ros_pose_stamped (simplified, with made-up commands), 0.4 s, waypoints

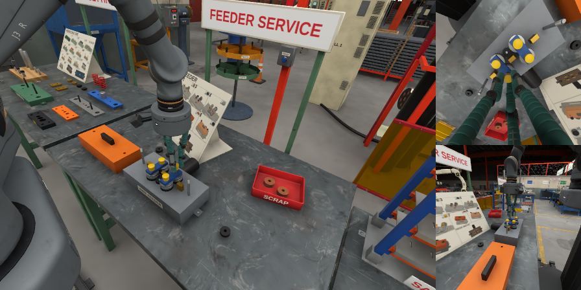R 450 120 945, 0 0 -100, -12 99 0, 19. Base. Camera 178 -286 1385, 60 53 -60, 70 -71 7
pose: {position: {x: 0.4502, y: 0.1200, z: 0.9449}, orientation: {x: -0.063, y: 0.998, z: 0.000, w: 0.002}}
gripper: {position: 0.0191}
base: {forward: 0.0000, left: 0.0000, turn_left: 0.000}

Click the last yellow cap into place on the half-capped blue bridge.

pose: {position: {x: 0.4504, y: 0.1190, z: 0.9428}, orientation: {x: -0.063, y: 0.998, z: 0.000, w: 0.002}}
gripper: {position: 0.0092}
base: {forward: 0.0001, left: -0.0001, turn_left: 0.000}
